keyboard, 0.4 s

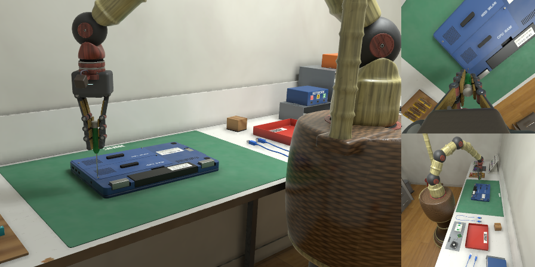R -261 314 1032, 1 100 0, 100 -1 -4, 13. Base. Camera 448, 1 27 96, 100 -2 0

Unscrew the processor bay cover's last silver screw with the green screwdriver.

> d3 f6 w1 e8 x13
